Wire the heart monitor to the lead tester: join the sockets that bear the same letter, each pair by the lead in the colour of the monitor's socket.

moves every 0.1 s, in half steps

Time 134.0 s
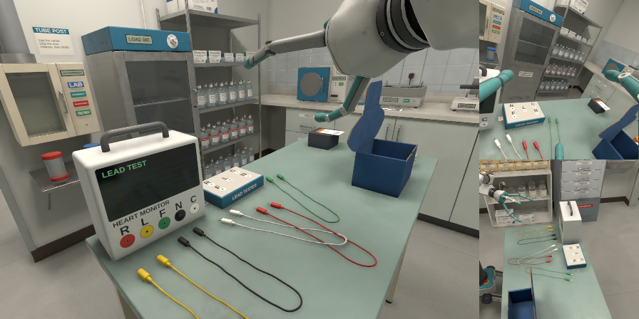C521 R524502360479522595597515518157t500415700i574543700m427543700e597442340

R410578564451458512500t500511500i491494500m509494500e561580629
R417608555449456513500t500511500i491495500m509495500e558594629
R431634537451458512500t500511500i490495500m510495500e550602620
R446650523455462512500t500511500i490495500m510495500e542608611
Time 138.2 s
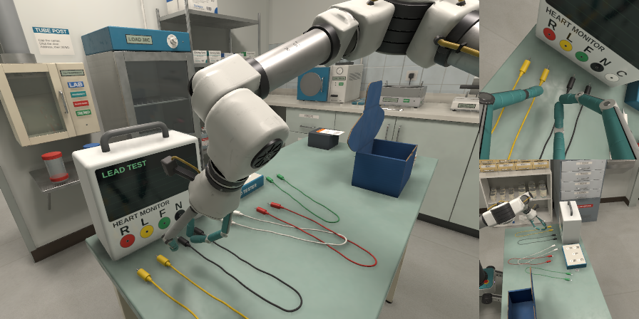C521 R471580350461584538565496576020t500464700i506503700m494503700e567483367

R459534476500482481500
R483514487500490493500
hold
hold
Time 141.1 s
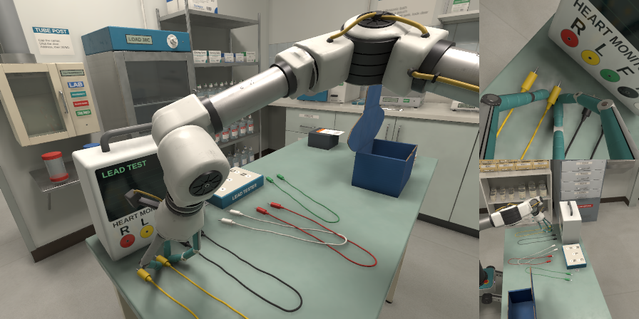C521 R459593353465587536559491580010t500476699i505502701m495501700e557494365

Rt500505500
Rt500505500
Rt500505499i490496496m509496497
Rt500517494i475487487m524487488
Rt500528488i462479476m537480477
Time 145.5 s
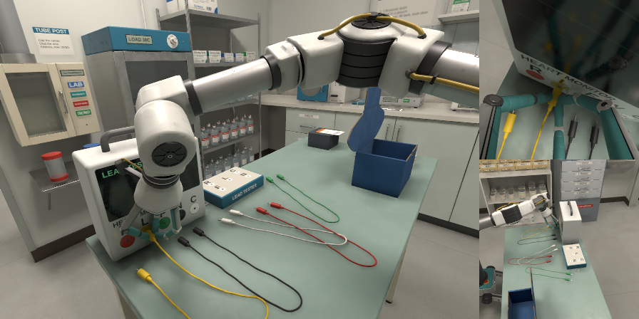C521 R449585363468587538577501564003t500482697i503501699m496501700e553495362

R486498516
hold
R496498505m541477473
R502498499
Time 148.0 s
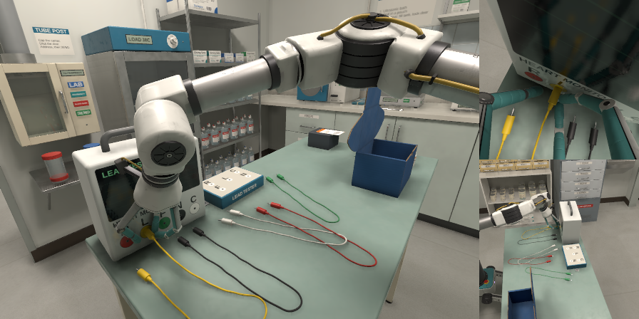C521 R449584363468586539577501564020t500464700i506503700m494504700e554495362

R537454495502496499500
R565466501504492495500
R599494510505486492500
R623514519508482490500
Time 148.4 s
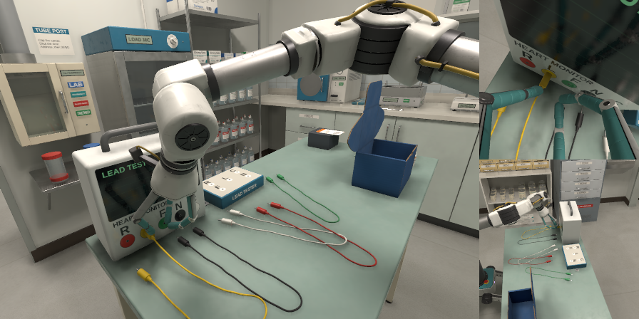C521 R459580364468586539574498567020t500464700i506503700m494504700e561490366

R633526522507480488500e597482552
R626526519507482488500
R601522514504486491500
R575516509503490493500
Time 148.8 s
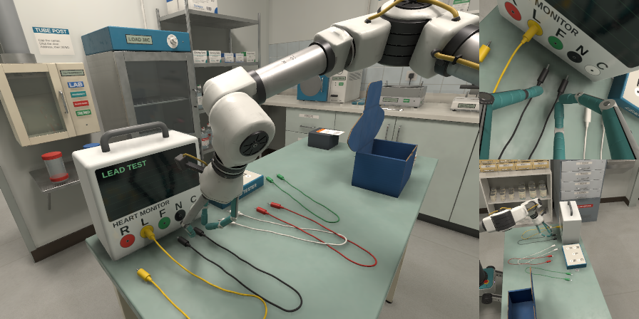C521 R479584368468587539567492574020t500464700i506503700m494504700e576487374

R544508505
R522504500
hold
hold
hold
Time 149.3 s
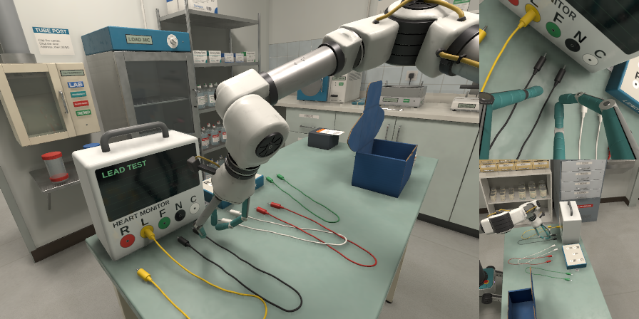C521 R483585368468587538565491575020t500464700i506503700m494504700e580487375

hold
R484508512t500505500i496498500m504498500
R468518528
R455528538501500497500t500505500m504498499
R454534539t500505500
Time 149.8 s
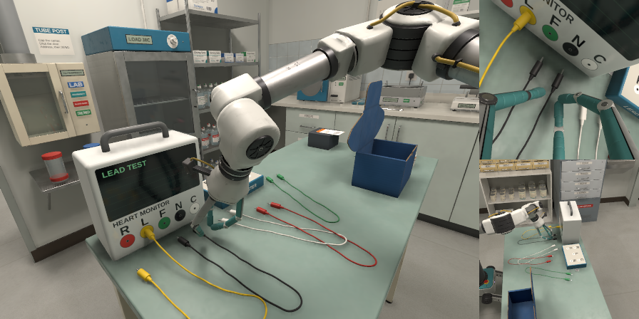C521 R479587372469587538565490575015t500469700i505502701m495502701e578489376

R465534527t500506500
R477534517t500505500m503499499
R490524506t500506500
Rt500505500
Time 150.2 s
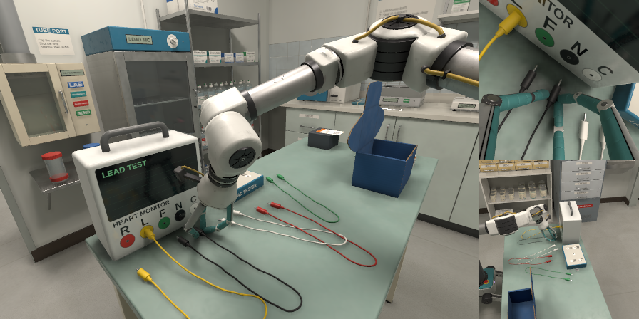C521 R474593376470587538565490575010t500477699i505501701m495502700e574494376

Rt500505500
Rt500506498i489495495m510495496
R500504500500500500500t500517494i474486487m524486487
Rt500528489i461479476m537479477
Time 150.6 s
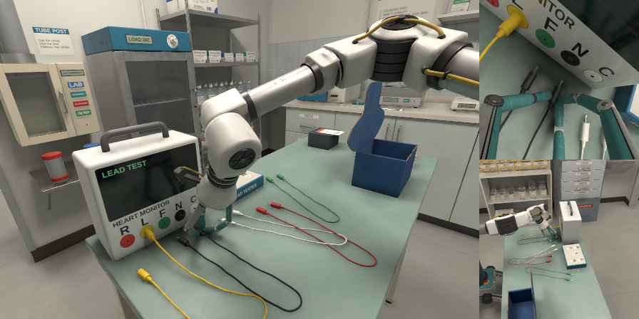C521 R474593376469587538565490575006t500480699i504501700m496502700e574494376

Rt500531487i458477472m541477473
Rt500530488i459477473
Rm540477474
Rt500528489
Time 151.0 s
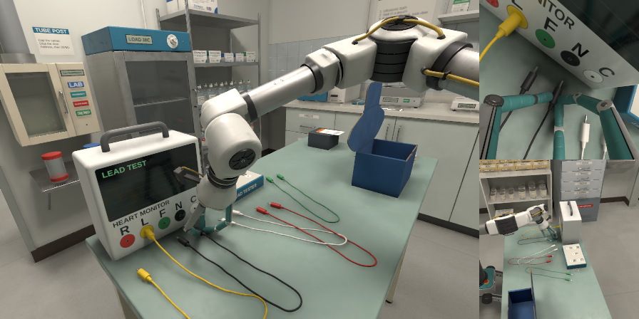C521 R474593376469587538565490575004t500482697i503501700m497502699e574494376

hold
hold
R517496482
R532488468e514482500
R537470458498502501500e519470497
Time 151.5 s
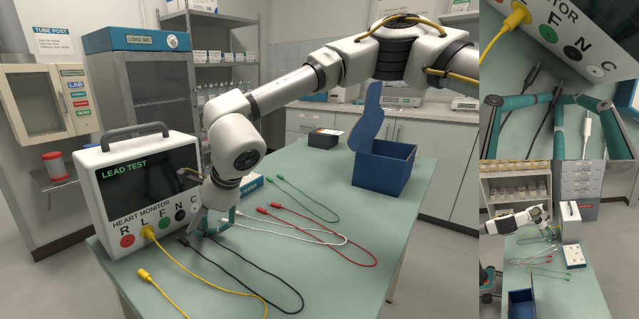C521 R477593373469587538565490575004t500482697i503501700m497502699e575493376

R526450459498504504500t500525490i462479476m537479477e522470498
R492450479494512509500t500516495i471485484m528484484e511484498
R458464501490518514500i474493487m517482488e492504498
R444482519491518513500t500512497
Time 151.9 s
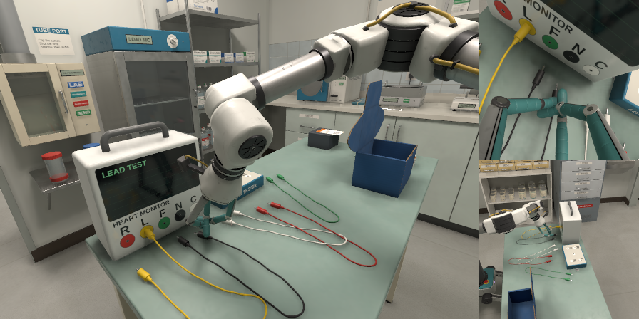C521 R475586371467587537570496571022t500497693i476483684m518495690e576489375

R451490524494512509500t500488507i526518516m480507510
R472494515t500491507
Rt500494505
Rt500504501
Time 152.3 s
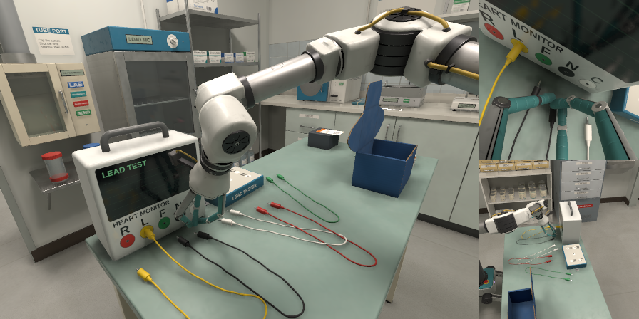C521 R470585374466587537573500568005t500487700i494495696m499506701e574491375

Rt500506499
Ri512508504m496497499
R515498493502492499500t500499499i517510504m492499499
R535496487504482495500t500492500i521512504m488502499
R563494479507468493500t500487500i522512503m486504499
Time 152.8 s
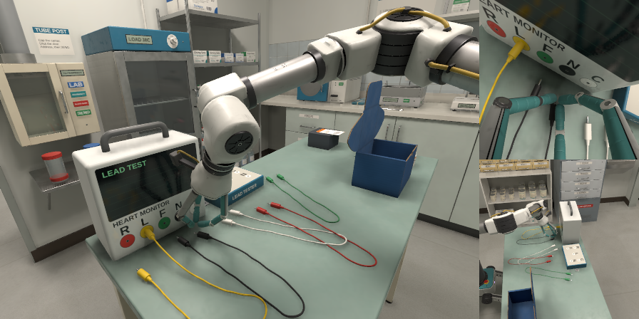C521 R472585373465587536571499571011t500487700i509505699m490507700e576491375

R584494472508456490500t500484500i516509501m485508500
R587494473508454490500i510506500
R575496476508460490500
R549496483506474494500
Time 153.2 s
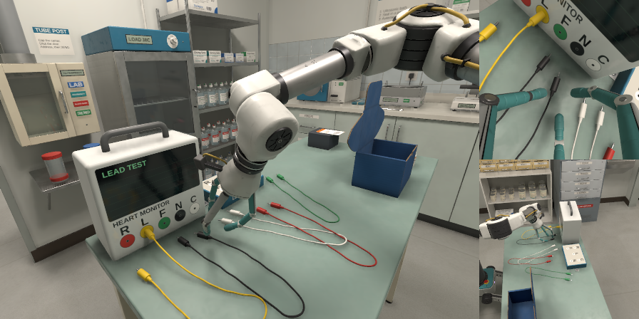C521 R484585369462587531552492585044t500471700i524514700m475514700e588489380

hold
hold
R502498496
hold
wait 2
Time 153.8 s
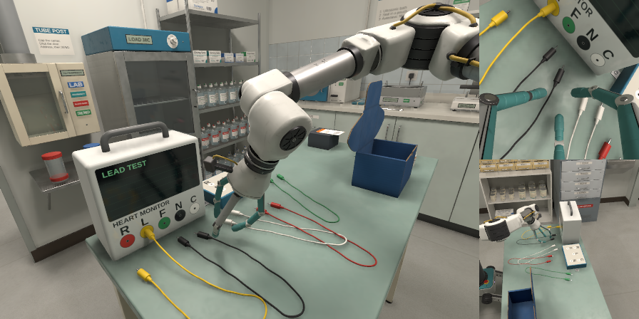C521 R487585368461587530547490588045t500471700i525514700m475515700e591489380

Rt500493500i497498500m504498500
Ri491495501m510494501
Ri491495501m510494501
Ri490494501m511494500
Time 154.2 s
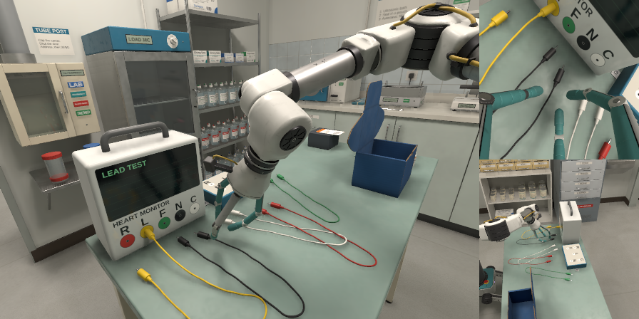C521 R487585368461587530547490588036t500464700i516509701m484509701e591489380

Ri488493499m511493499
hold
Rm505497499
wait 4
R502498499
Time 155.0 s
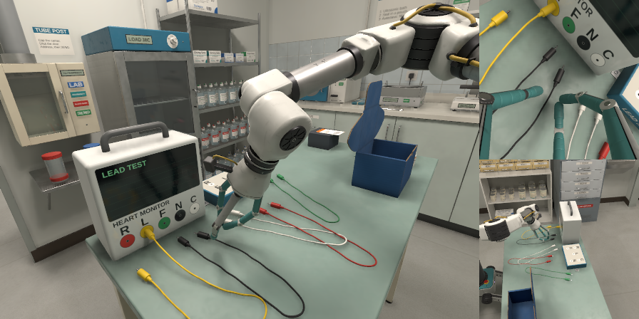C521 R487585368461587530547490588020t500464700i506503700m494503700e591489380

hold
hold
hold
hold
R481508507500496500500t500505500i496498500m504498500e487506499
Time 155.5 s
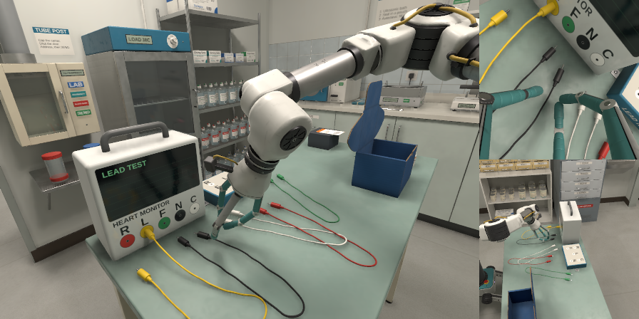C521 R488585368461587530547490588020t500464700i506503700m494503700e592489380

R463520516500494500500e474518500
R448530523500494500500t500506500
R448534523500494500500t500506500i497499499
R460534516t500506500
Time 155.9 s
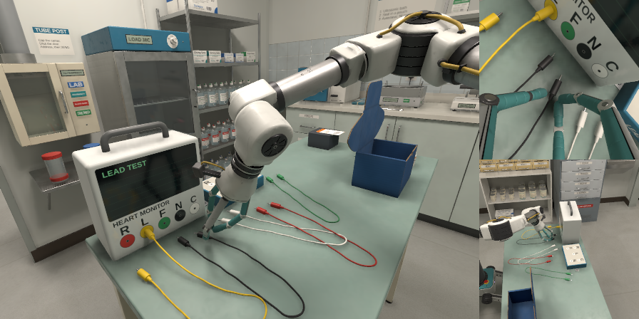C521 R480590372461587529544490589012t500473700i505502701m495502701e587492380

R473532510t500506500
R488524503t500506500
Rt500506500
Rt500501500m503499499
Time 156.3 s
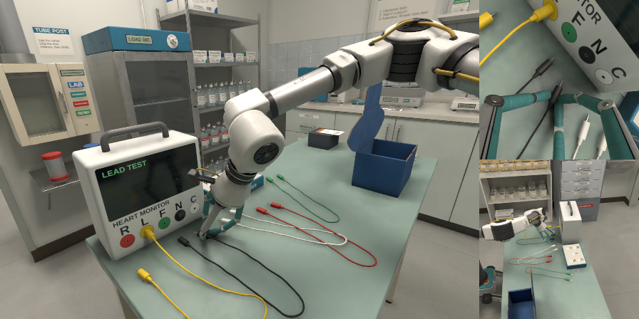C521 R477593373460587529543491590009t500479700i505502701m495502701e584495380

Rt500512496i482491492m517491492
Rt500524491i468482482m531482482
Rt500532487i458477473m541477473
hold
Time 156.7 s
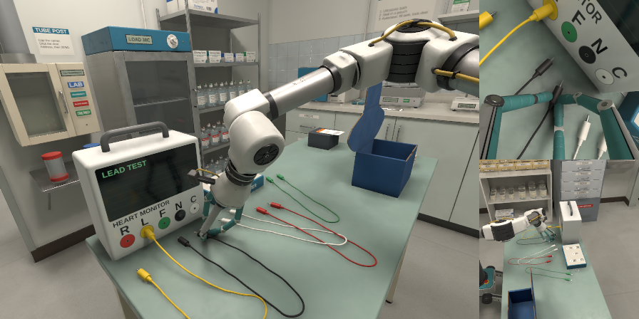C521 R477593373460587529543491590004t500482698i504501700m497501699e584495380

hold
R511488488
R517472478500504500500
R506454475497520502500
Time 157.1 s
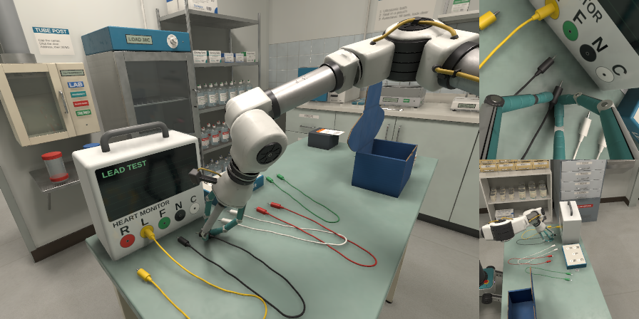C521 R479592371460587529544491589004t500482698i504501700m497502699e585494380

R485444481493540507500t500522492i467482481m532481481
R463456490489554509500t500519493i470483483m529483483e448478471
R451474501489556509500
R449490513493542507500
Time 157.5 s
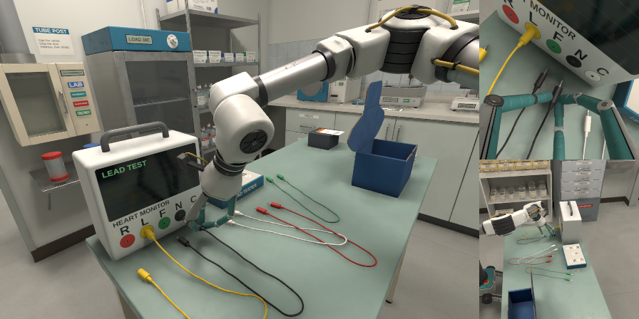C521 R474585371465587534567498574004t500482698i504501700m497502700e579490376

R457498522496524505500
R472500520
hold
R495498503501500502500
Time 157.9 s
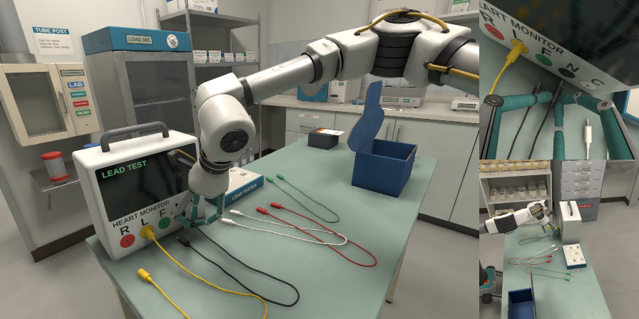C521 R470586374466587536572500569004t500482698i504501700m497502700e574492375

hold
hold
hold
R496496500501504502500
R490494504501506502500
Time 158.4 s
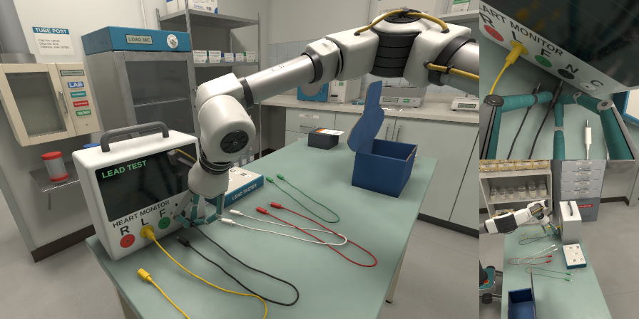C521 R469585374466587536573500569004t500482698i504501700m497502700e574492375

R488494508
R486494511
R485496514
R485496514
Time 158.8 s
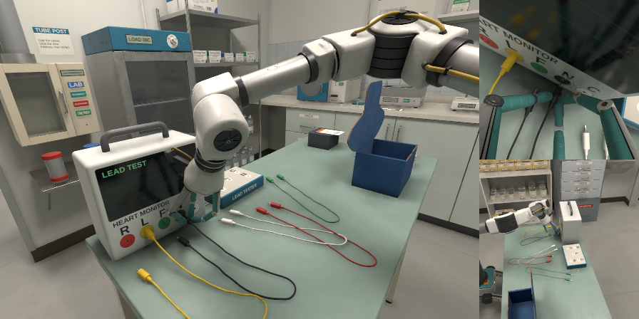C521 R467585377466587537574500567004t500482698i504501700m497502700e572492374

R489498509
R493498504
Rt500523492i467481480m534481480
Rt500526490i463479477m538479477
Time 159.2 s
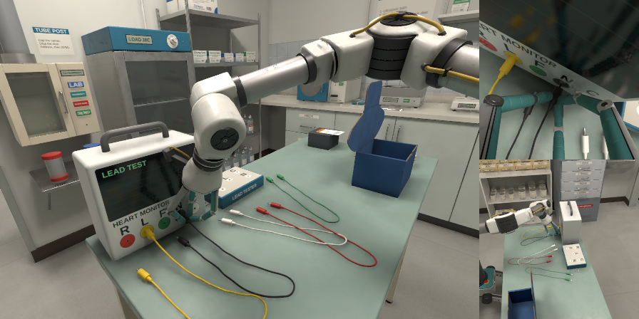C521 R466585377466587537574500568004t500482698i503501699m496501700e572493374

Rt500529489i460477474m541477474
hold
R494498506
R490498514
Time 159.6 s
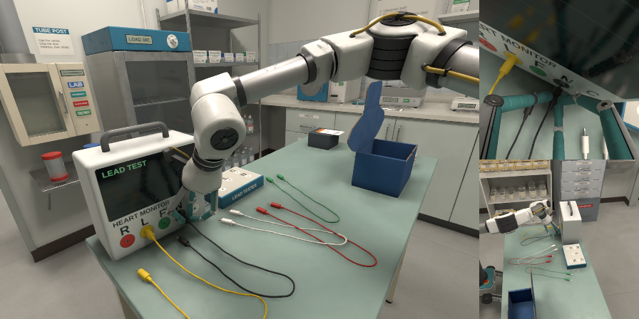C521 R466585377466587537574500568004t500482697i503501699m496501700e572493374

R484498520
R486498519
R486496519
hold
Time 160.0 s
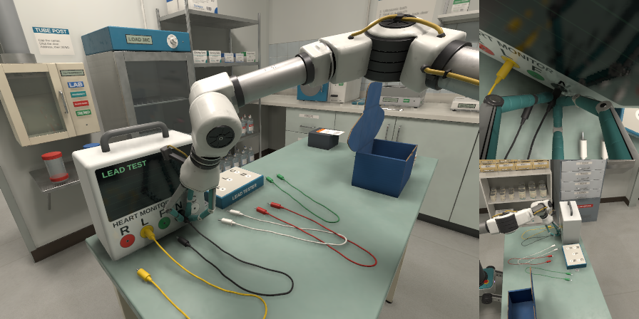C521 R464585379466587536573500568004t500483697i499501699m493501701e571494374

R494500509i463478475m543478473
R500500500
R502500496m545478472
R502500496
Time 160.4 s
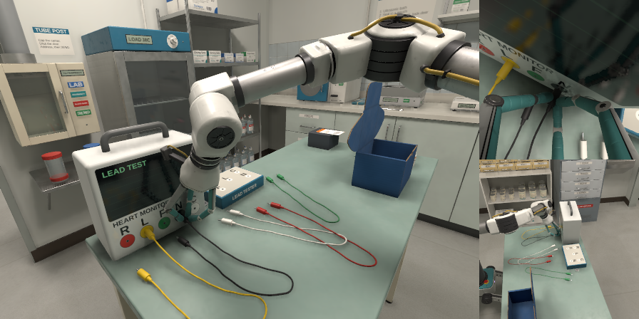C521 R464585379466587537573500568004t500483697i499501699m493501701e571494374

hold
hold
R502500499
hold
Rt500497500i494496496m514495494
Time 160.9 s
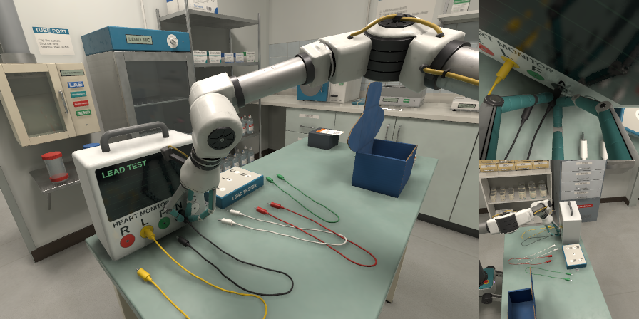C521 R465585379466586537574500568004t500483697i499501699m493501701e571494374

Rt500490500i506502501m501502499
Rt500488500
Rt500490500
Rt500499501
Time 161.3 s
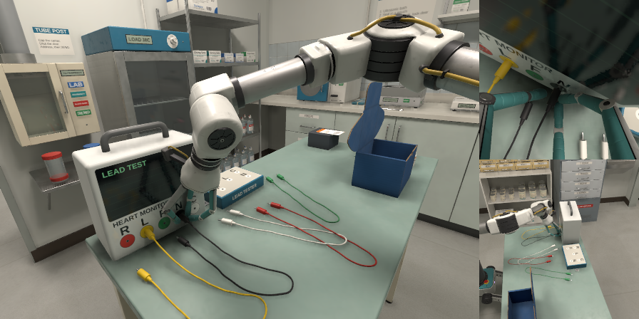C521 R465585379466586537574500567016t500470697i506502700m494503700e571494374

Rt500503502i500501500
Rt500504502
hold
hold
hold
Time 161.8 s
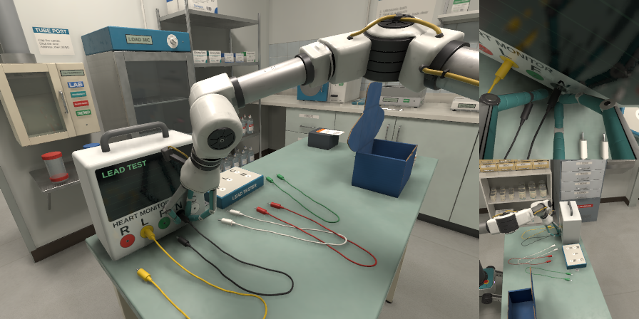C521 R465585379466586537574500567014t500474699i506503700m494503700e571494374

R505498490t500502500i497499500m503498500
R509500485t500505500i496498500m504498500
R510500486
Rt500505500
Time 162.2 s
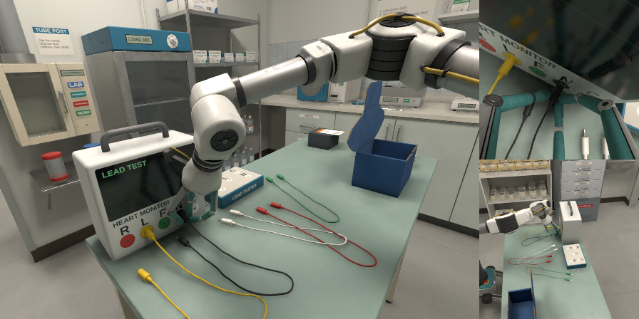C521 R466585377466586537574500567009t500478699i505503701m495502701e572493374

Rt500505500i497499499
Rt500505498i490495495m510495495
Rt500517494i475486487m525486487
Rt500528488i462478476m538478476
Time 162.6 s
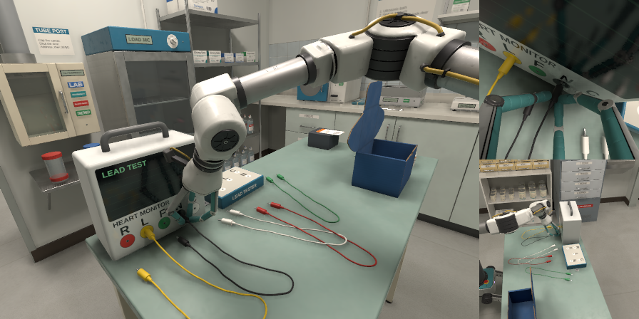C521 R466585377466586537574500567005t500481699i504501700m497501700e572493374

R497498502t500531487i459477473m541477473
R491496508
R487496513i460477474
R483496518
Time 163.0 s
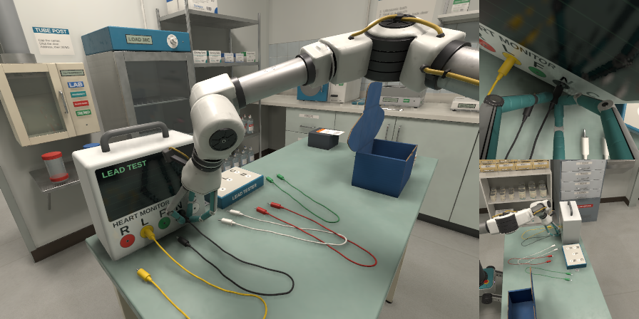C521 R465585378466587537574500568004t500483697i503502699m496502700e572494374

R482496521
R481496522
Rt500528489
R491498513
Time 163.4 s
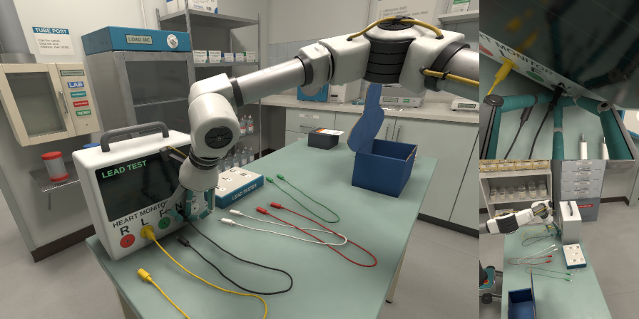C521 R464585379466587536573500568004t500483697i500502698m494501700e571495374

R498498504
R504498495
R506498494
hold
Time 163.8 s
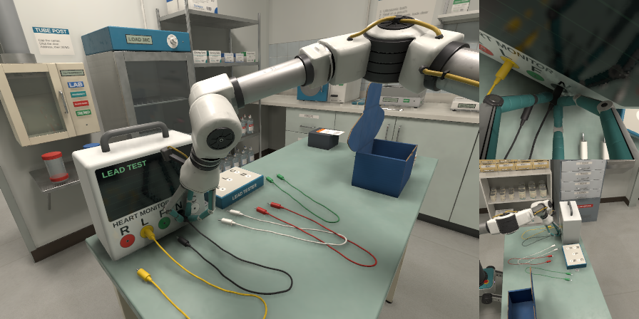C521 R464585379466587537574500568004t500482697i501502698m495501700e571494375

Rt500529489
R502498496
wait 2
Rt500488500i505502501m500502499
hold
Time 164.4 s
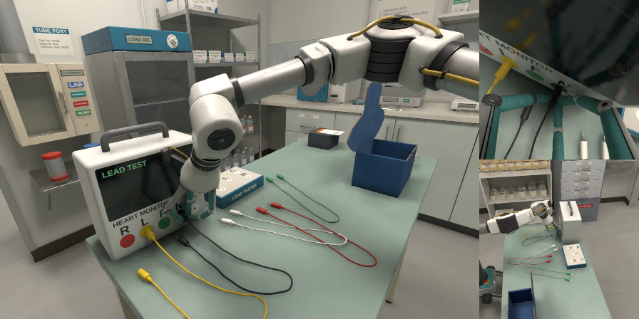C521 R465585379466586537574500567008t500478697i504502699m495501700e571494375

Rt500488500i504502501
Rt500488501m500501500
Rt500493502
Rt500497502
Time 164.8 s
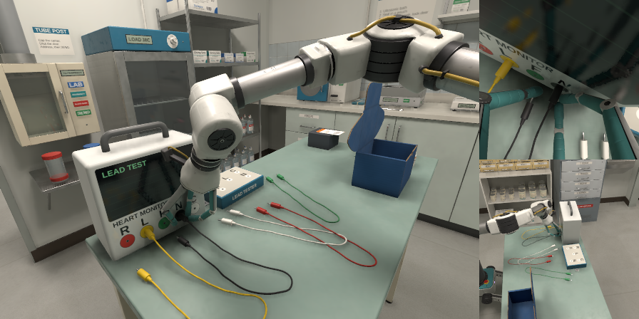C521 R465585379466586537574500567020t500464699i506503700m494503699e571494375

hold
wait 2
R506476494e503490498
R515458493500498500500e517478501
R542454495501490497500
